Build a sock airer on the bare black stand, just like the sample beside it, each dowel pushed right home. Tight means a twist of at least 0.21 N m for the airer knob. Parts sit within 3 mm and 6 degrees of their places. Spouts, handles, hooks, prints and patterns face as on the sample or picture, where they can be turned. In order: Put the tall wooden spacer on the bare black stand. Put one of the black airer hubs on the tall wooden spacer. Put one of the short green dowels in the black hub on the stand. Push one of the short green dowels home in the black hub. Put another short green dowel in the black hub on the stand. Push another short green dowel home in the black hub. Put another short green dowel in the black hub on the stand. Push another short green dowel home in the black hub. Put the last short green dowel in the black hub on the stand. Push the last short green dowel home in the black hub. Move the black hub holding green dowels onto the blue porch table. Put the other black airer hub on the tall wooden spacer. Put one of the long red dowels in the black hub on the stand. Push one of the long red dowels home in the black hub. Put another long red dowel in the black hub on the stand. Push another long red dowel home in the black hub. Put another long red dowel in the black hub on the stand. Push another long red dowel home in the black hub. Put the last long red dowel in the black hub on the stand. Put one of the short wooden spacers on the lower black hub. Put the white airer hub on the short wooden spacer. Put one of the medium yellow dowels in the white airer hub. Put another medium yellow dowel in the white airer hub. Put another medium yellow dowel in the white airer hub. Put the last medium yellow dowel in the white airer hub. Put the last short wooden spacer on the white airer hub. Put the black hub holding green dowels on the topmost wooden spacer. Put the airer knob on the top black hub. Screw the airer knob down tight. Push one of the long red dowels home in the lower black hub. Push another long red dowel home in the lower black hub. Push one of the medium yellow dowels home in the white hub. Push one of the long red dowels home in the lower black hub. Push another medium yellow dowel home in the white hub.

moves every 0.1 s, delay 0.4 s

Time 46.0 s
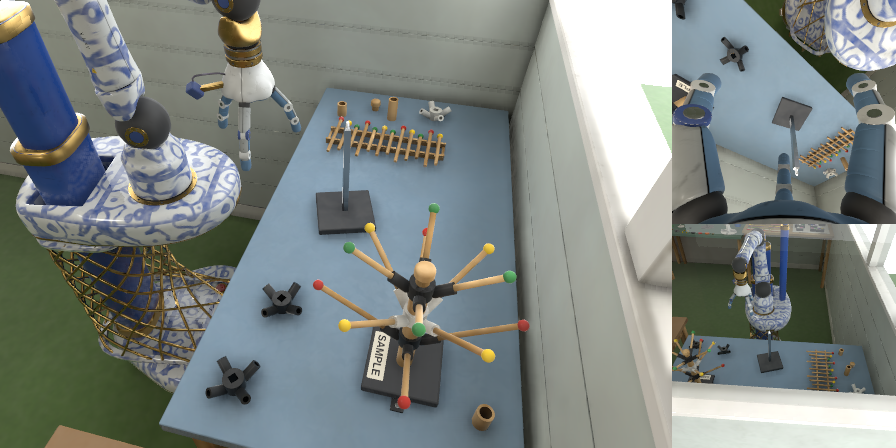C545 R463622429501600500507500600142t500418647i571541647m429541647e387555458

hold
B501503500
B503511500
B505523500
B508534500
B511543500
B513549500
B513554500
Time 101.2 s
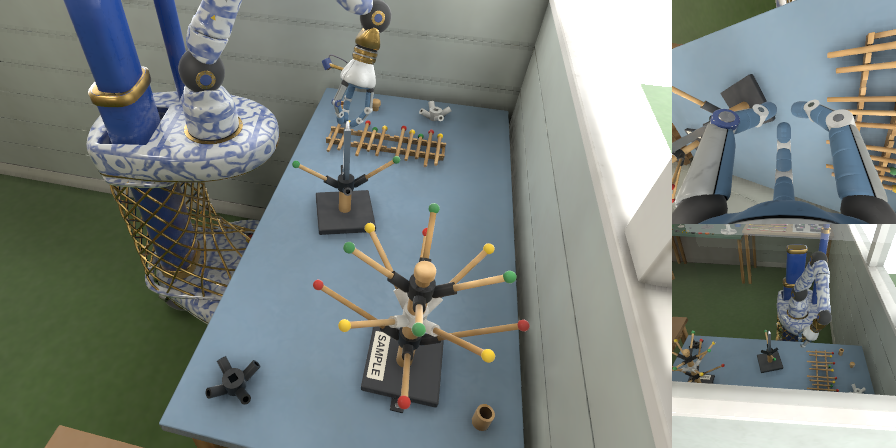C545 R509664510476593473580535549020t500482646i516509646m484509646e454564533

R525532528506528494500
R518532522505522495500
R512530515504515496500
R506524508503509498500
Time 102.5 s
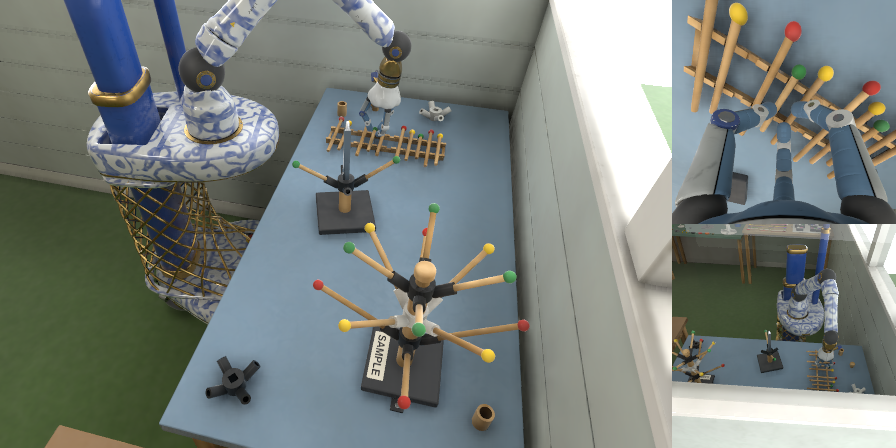C545 R531689537488599504596513476021t500482646i516509646m484509646e473579541

R498513501
R498511500
R499509500
R499506500
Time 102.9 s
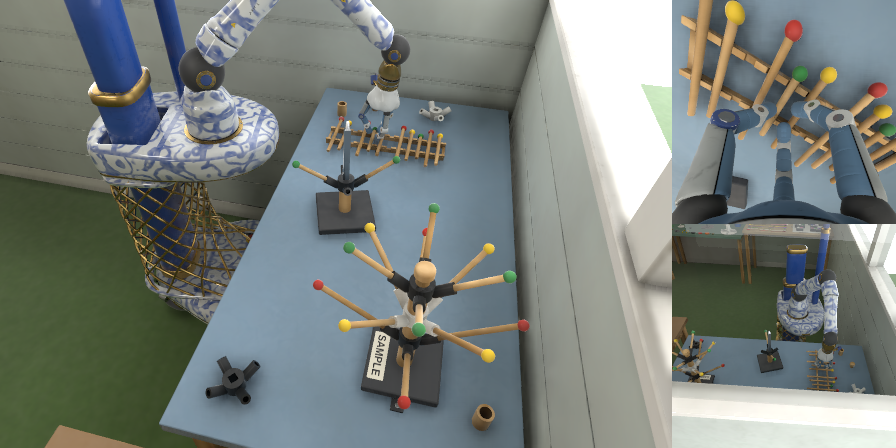C545 R530692537488599504596513475021t500482646i516509646m484509646e474580541

hold
hold
Ri502502501m499502501
Rt500502500i500501501m502500501
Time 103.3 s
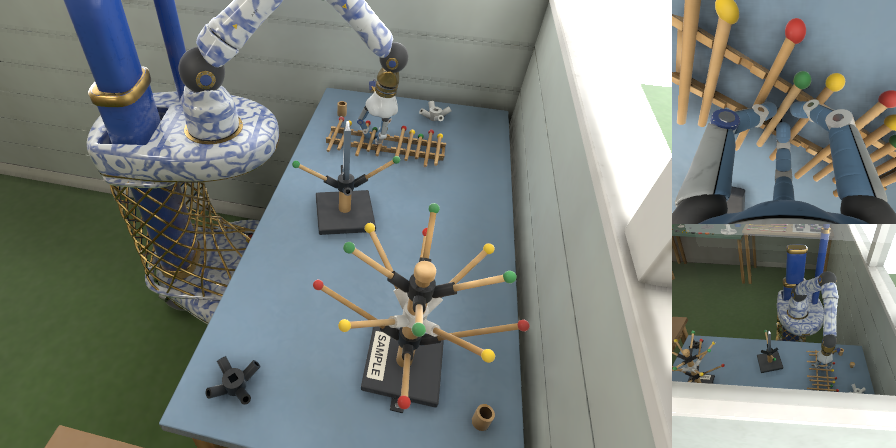C545 R529696537488599504596513476019t500482646i515508646m484508646e475582541

Rt500505500i497499501m504499500
Rm504499500
Rt500499500i496498501m505498500
Ri496498500m499500500
Ri495497500
Ri494497500m498501500
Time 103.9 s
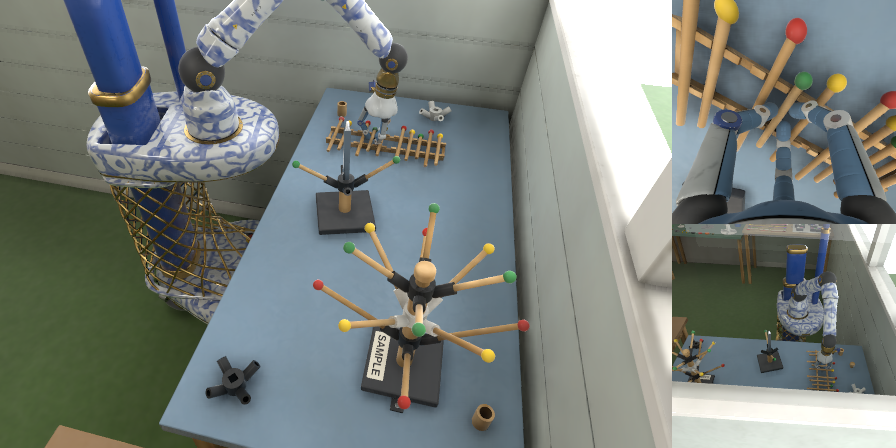C545 R529697537488599505596513476015t500484647i513507646m487507647e475582541

Ri495497499
Rt500505498i495497497m505498498
Rt500512495i490493492m513493493
Rt500517491i484489486m519489487
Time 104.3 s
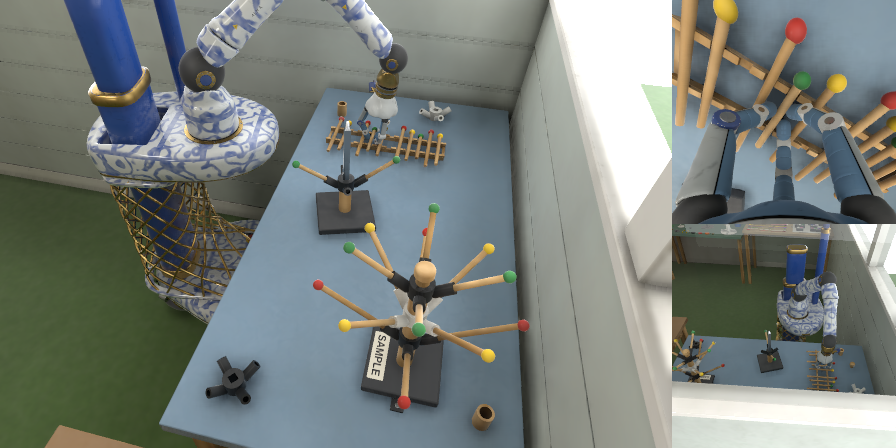C545 R529697537488599504596513476013t500482647i509506647m488506646e476582541

Rt500518491i484487487m517490488
Rm516490489
Ri483488487
hold
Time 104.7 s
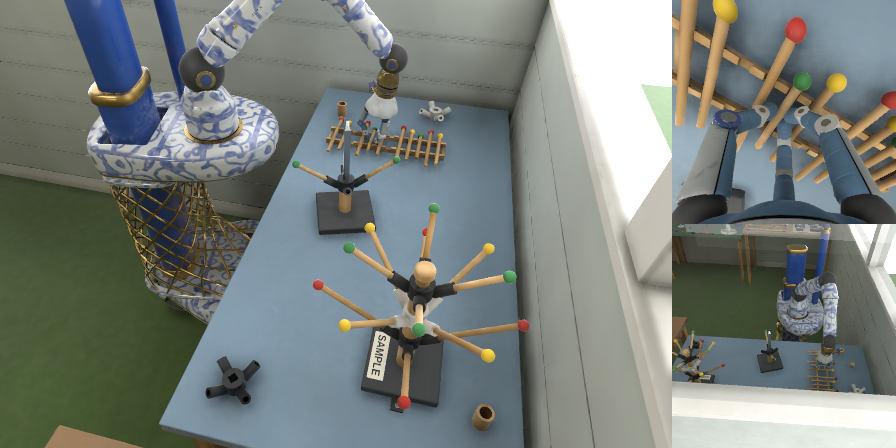C545 R529697537488599504596513476006t500483646i505505646m491505645e476582541

hold
R500495500
R500488499
R499479498500500499500
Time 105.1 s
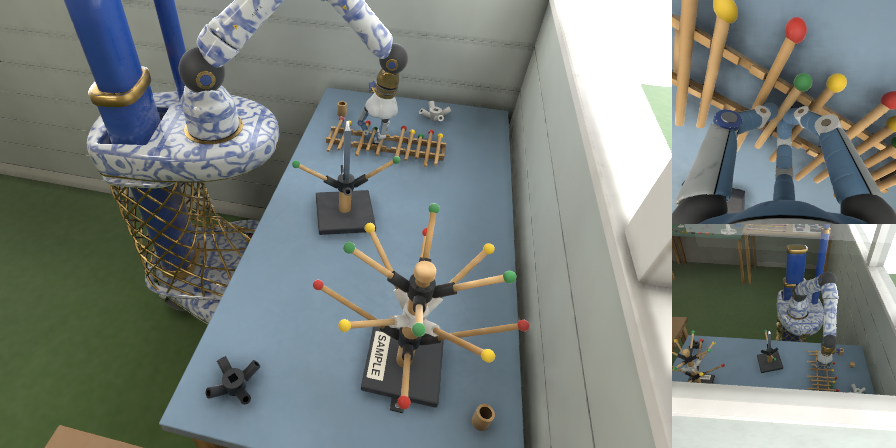C545 R529697537488599504596513476004t500484646i504504645m493504644e476582541

R497472495501500497500
R493467487504500494500
R489465479506500491500
R485465471509499487500
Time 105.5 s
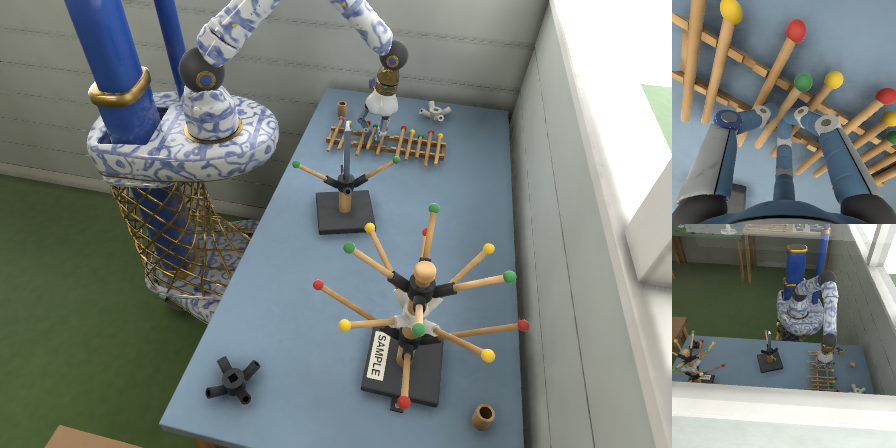C545 R529694537488599504596513476004t500484646i504505645m493505644e475581541

R482467466510499484500
R480471462511499483500
R480475461511500483500
R480480461511500482500
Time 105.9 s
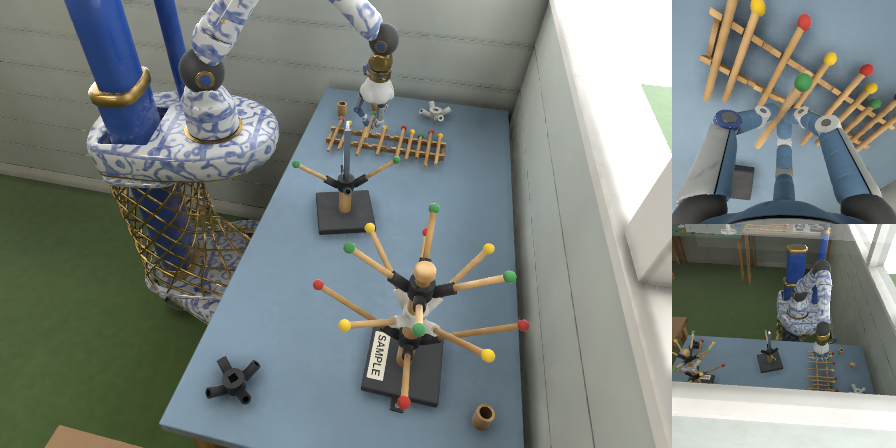C545 R526679530499599511597503477004t500484646i504505645m493505644e464571535

R480485462511499482500
R481489463511499482500
R482490463511499482500
R482491465510499483500
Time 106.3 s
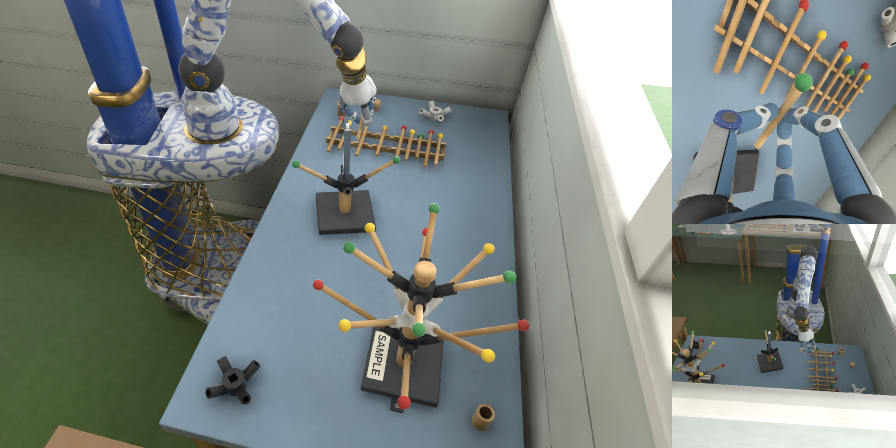C545 R519667514525593527595481476004t500484646i504505645m493505644e445559521

R483493468508499484500e508504485
R486496474506500486500e511506485
R490499480505500490500
R493501484503500494500
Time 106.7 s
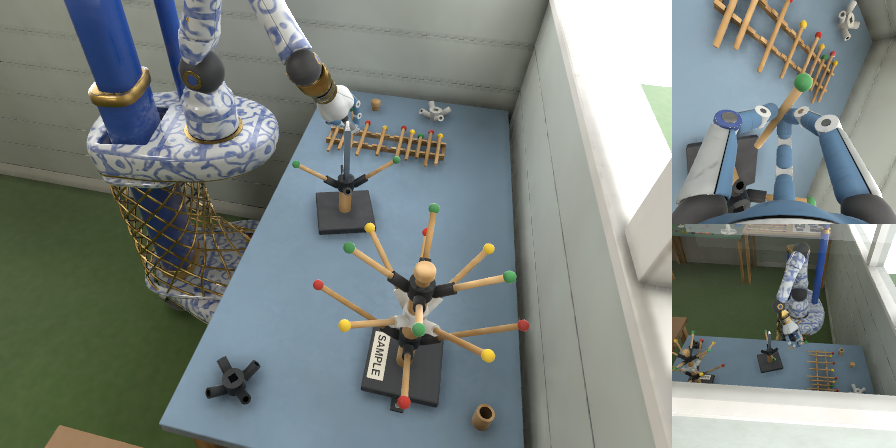C545 R511661498548577541587461472004t500484646i504505645m493505644e437557512

R496502490502499496500
R498502495
R500501498500500500500
hold
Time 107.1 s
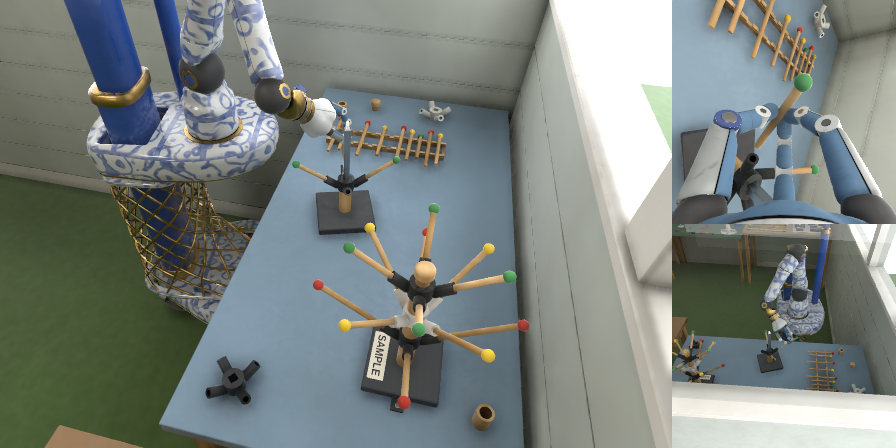C545 R506660488561563547579448468004t500484646i504505645m493504644e440559506

hold
hold
R500501497499499499500
R501502494498499499500
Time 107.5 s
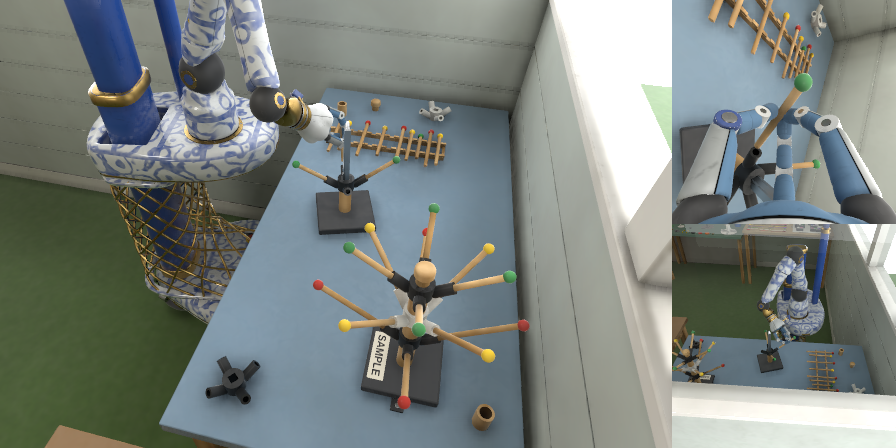C545 R505660485562561548578446467004t500484646i504505645m493504644e442560503

R501503493
R501503495499499499500
R500503495500500498500
R500503496500502497500
R499503497500504495500
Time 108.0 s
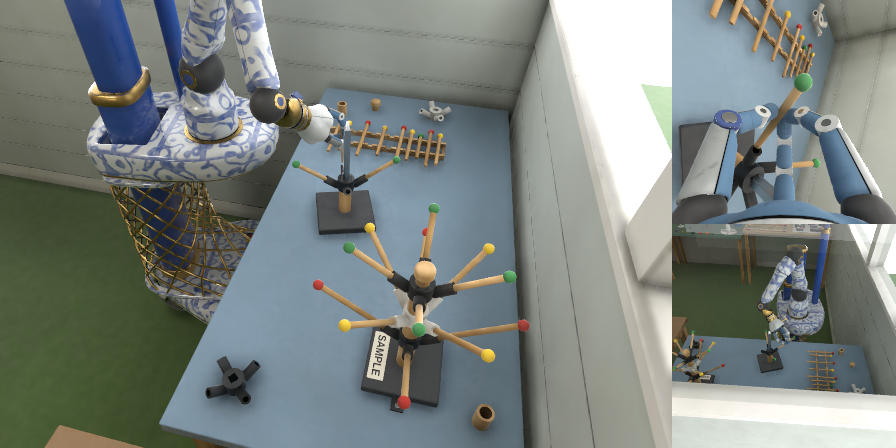C545 R505661484562562548578445469004t500484646i504505645m493504644e443561502

R499502498500506492500
R499502498500507491500
R499501498501507491500
R499501498501505493500
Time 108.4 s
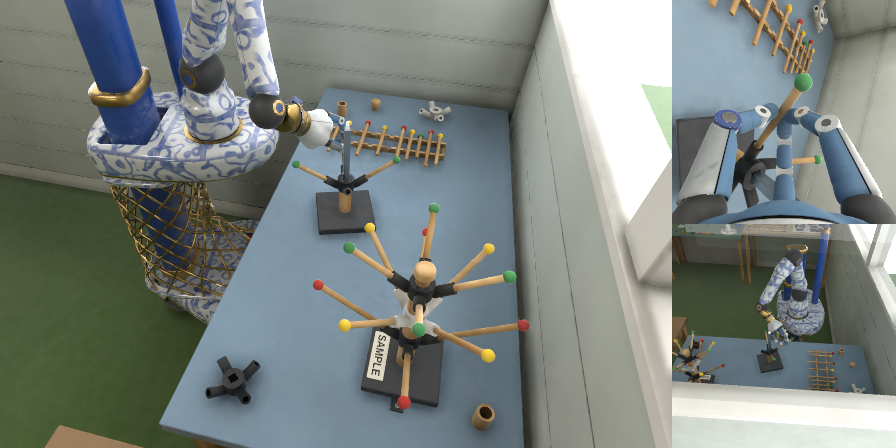C545 R506662482564560547576443469004t500484646i504505645m493505644e445562500

R499501499500503496500
hold
R500500499500501499500
hold
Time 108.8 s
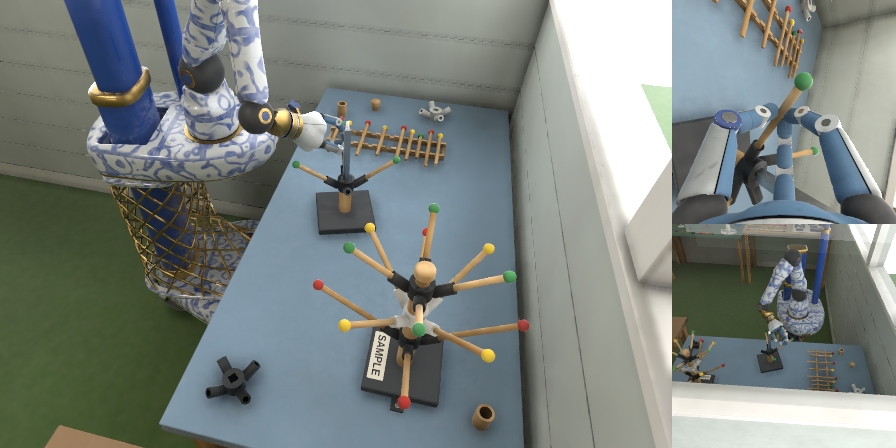C545 R506662482575551541565435462004t500484646i504505645m494505644e445562498

hold
R500500499499499500500t500513494i486491490m512493492
Rt500504498i495497497m504497498
Rt500499500i501500500m499500500
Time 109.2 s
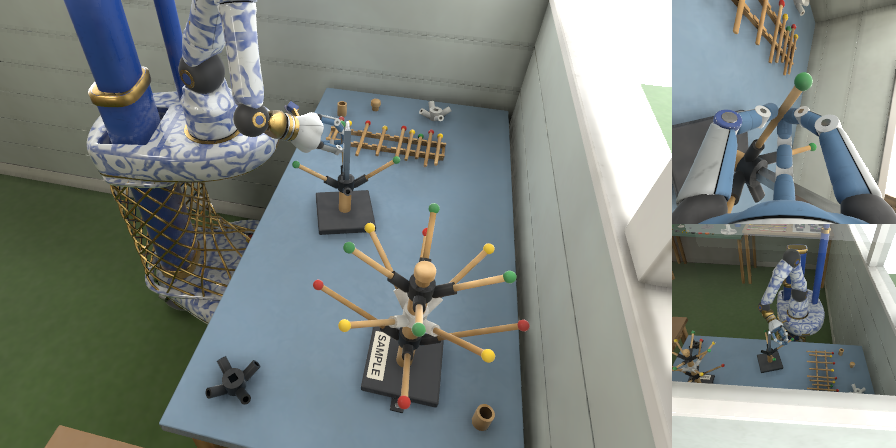C545 R505662482578548539562432460004t500484646i504505645m494505644e445563498

Rt500499500i501500500m499501500
R498498499501501500500t500499500i501501500m499501500
R495496499t500498499i502501499m498501499
R490491500500499502500
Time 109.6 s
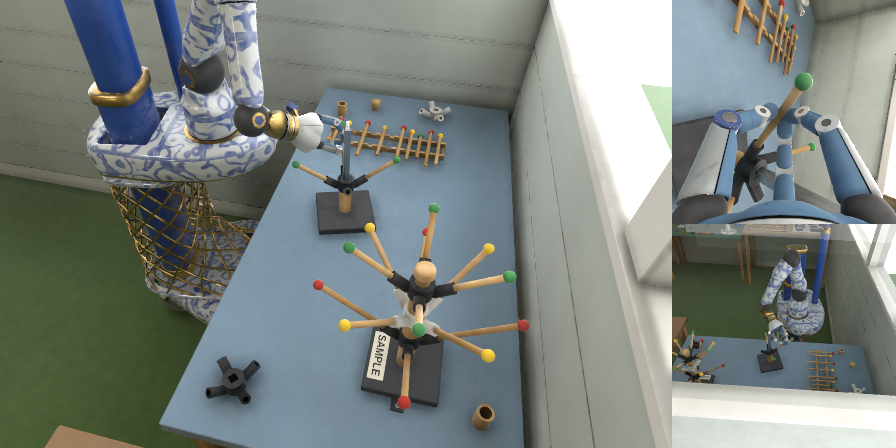C545 R505662482578548539562432460005t500484646i505505645m493505644e445563498

R488487502500497504500
R491483511500496507500i504502501m497501501
R496481520500494509500t500501500i507503501m496502502
R498482523501494510500t500502501i507502502m495502503
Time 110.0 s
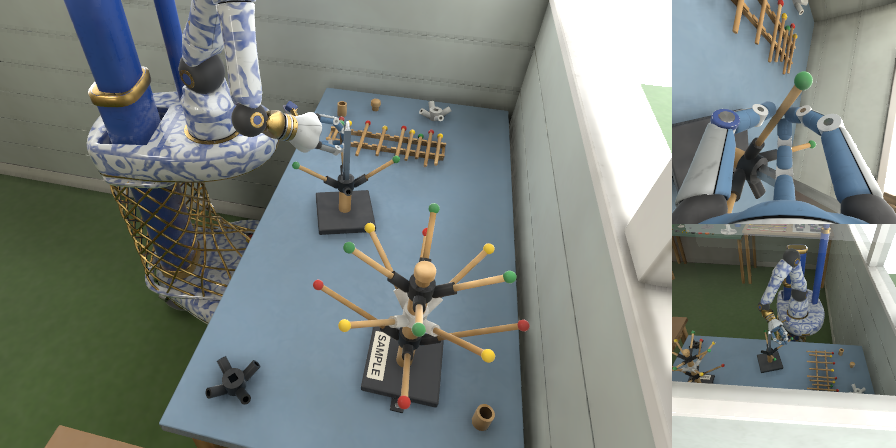C545 R504662481579548539561432459010t500481647i506506645m491506644e444562498

R498485520501494509500i505501501
R499489515501496507500
R500493509501497504500
R500496504i501500500m499501500
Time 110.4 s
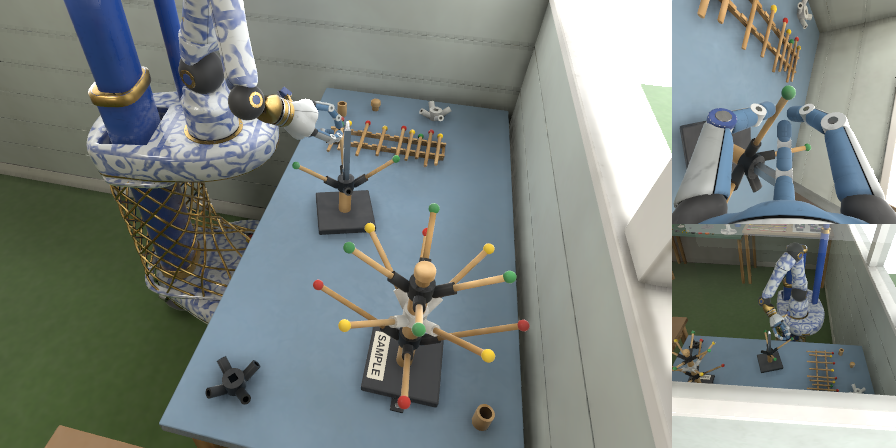C545 R500655486571555543570439463015t500480646i510508645m488507644e434558505

hold
R500500500500500500500
hold
R500500500
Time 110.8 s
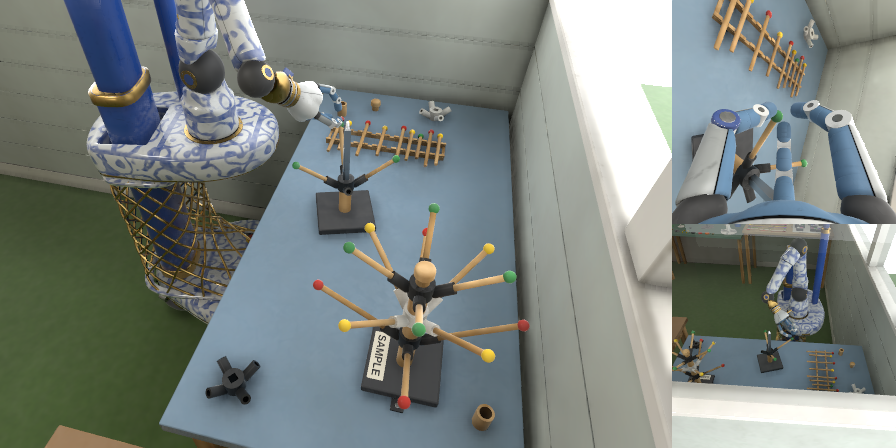C545 R500650493562562548578447467019t500482647i515509646m485509647e427555511

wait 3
R505499501500499500500
R510499502500498500500
R517501505500498500500
R520503507500498500500
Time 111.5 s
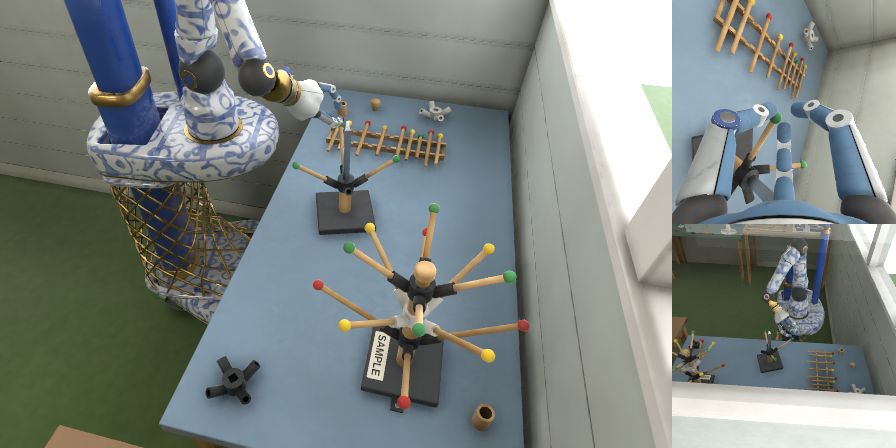C545 R500650493562562549578447467020t500482647i516509646m484509646e427555511

R516506503
R509507497
R503507492
R501508489
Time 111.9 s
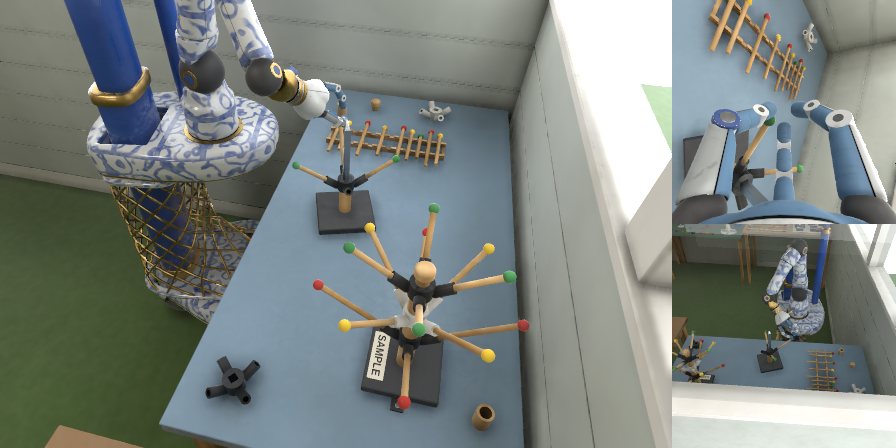C545 R504650494561562550579447469020t500482647i516509646m484509646e430556510

R501509486499500500500
R502511482
R501510482
R501508485t500499500
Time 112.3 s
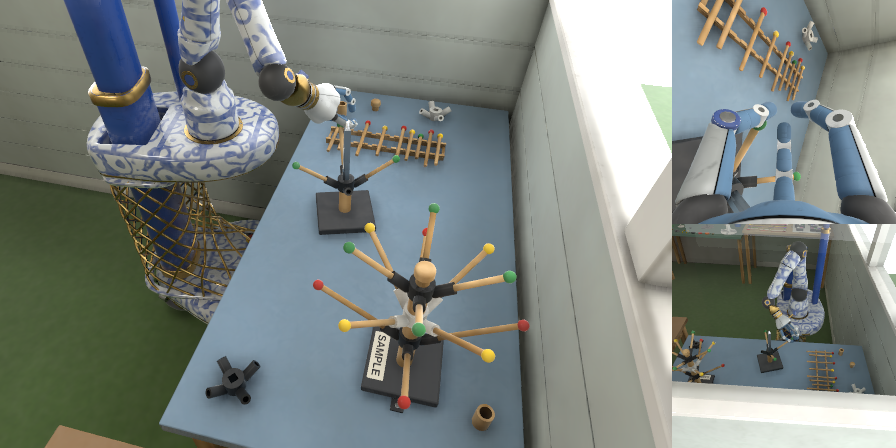C545 R508653494560562551580447470020t500482647i516509646m484509646e435557508

R501505490
hold
hold
hold
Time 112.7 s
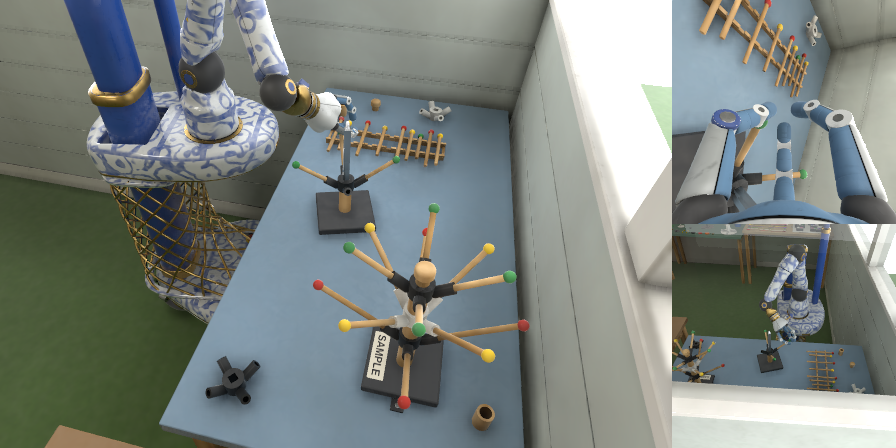C545 R509656490560562551580448470020t500482647i516509646m484509646e440559505

R500499497
R498495501t500500499
R492488499
R487481497
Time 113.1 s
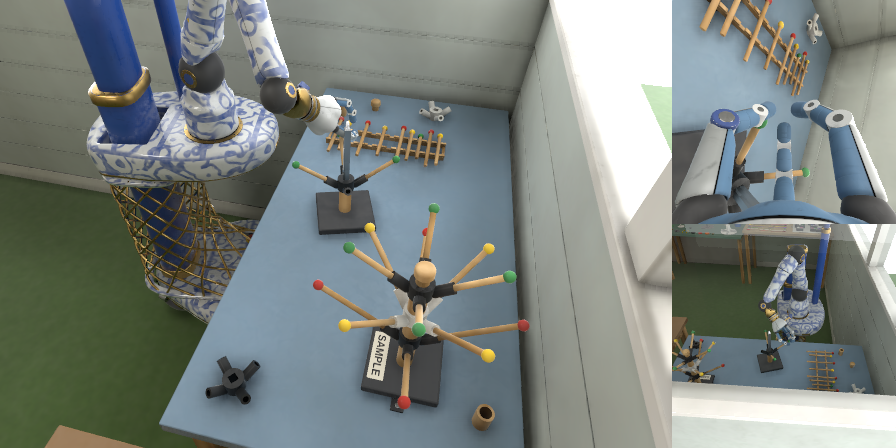C545 R509657489560562551580448470021t500481647i516509646m484509646e441560504

R490481498499500501500t500501500
R498485502498500504500
R511494510496500508500t500500501
R524502518494500511500
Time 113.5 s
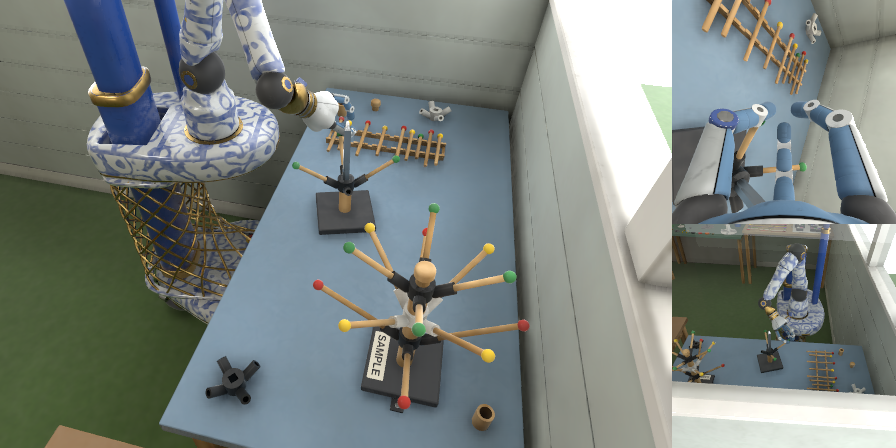C545 R507653488560562550579447470021t500481646i516509646m484509646e438558506

R536510525491501513500
R544516529490502515500
R548520531489502516500
R551524533488501517500
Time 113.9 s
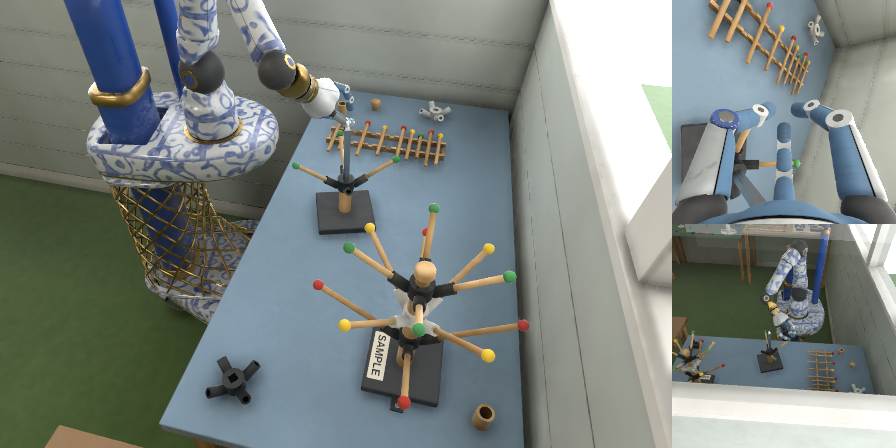C545 R508649491555569547584453472021t500481646i516509646m484509646e432556510

R552526533488501517500
R551527533487502517500
R550529532487502516500e559537532
R549532531488502516500e560546535
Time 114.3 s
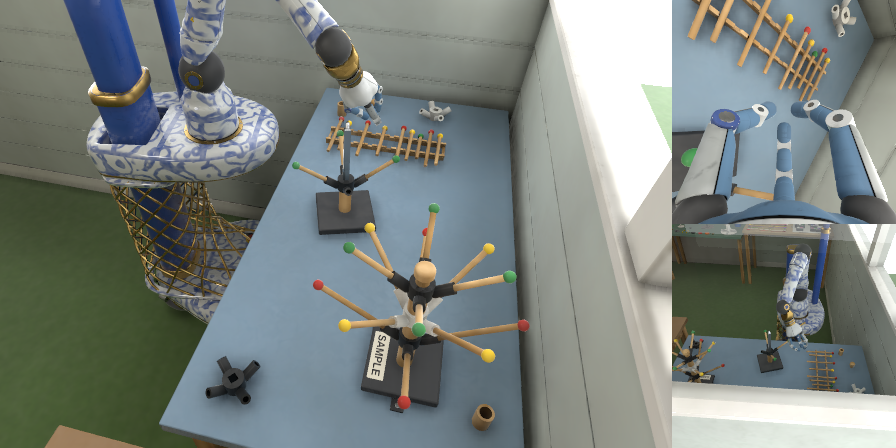C545 R526656503537586535592470476021t500481647i516509646m484509646e441558514

R544534529489502514500e556553530
R538535525490502512500
R528533519492502509500
R521530514494501507500
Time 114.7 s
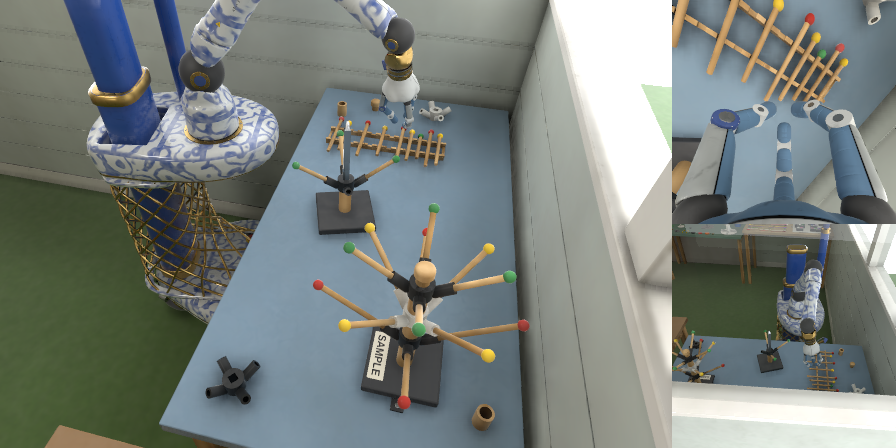C545 R545667515517596520597488478021t500481647i516509646m484509646e465570523

R512523508497500504500
R505516503
R501507500499500500500
R500502500
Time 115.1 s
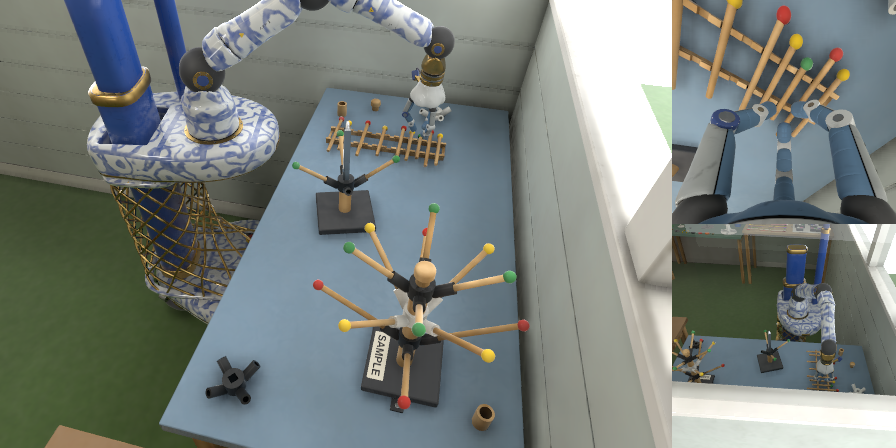C545 R562683527497600505597504476021t500481647i516509646m484509646e486593534

hold
hold
hold
R500505500
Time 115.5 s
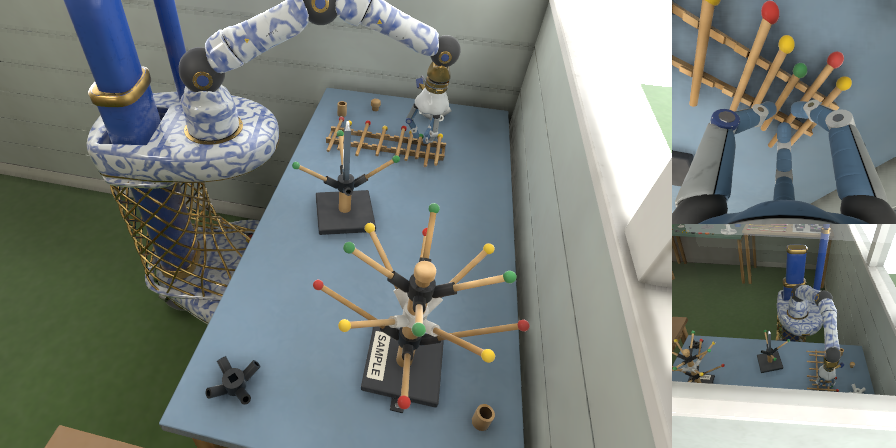C545 R564688528494600502597507476021t500481647i516509646m484509646e491602535

R500511501
R499514501
R499514501
R499512501
R499510500
